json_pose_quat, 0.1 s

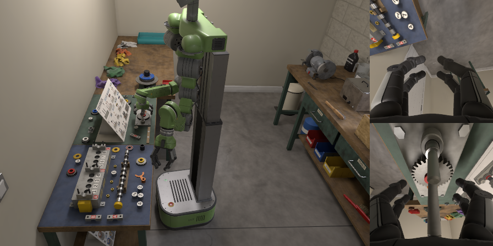R 288 -266 873, -8 -51 -85, 99 -17 1, 99, tips 18 -57 146, 18 57 146, -18 57 146, -18 -57 146. L 281 570 1122, 18 33 -93, -88 47 0, 23, tips 19 19 147, 18 -20 146, -18 -20 147, -18 20 147. Base. Camera 425 1476 2023, -21 -79 -58, -97 22 5
{"right": {"position": [0.288, -0.266, 0.873], "rotation": [0.176, 0.737, 0.620, -0.204], "gripper": 0.099, "thumb": [0.018, -0.057, 0.146], "index": [0.018, 0.057, 0.146], "middle": [-0.018, 0.057, 0.146], "ring": [-0.018, -0.057, 0.146]}, "left": {"position": [0.281, 0.570, 1.122], "rotation": [0.164, -0.504, 0.843, 0.097], "gripper": 0.023, "thumb": [0.019, 0.019, 0.147], "index": [0.018, -0.020, 0.146], "middle": [-0.018, -0.020, 0.147], "ring": [-0.018, 0.020, 0.147]}, "base": [0.000, 0.000, 0.000]}

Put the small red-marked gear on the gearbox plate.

{"right": {"position": [0.288, -0.266, 0.879], "gripper": 0.097, "thumb": [0.018, -0.055, 0.146], "index": [0.018, 0.054, 0.146], "middle": [-0.018, 0.054, 0.146], "ring": [-0.018, -0.054, 0.146]}, "left": {"position": [0.282, 0.570, 1.122], "thumb": [0.019, 0.019, 0.146], "index": [0.018, -0.019, 0.146], "ring": [-0.018, 0.021, 0.147]}}
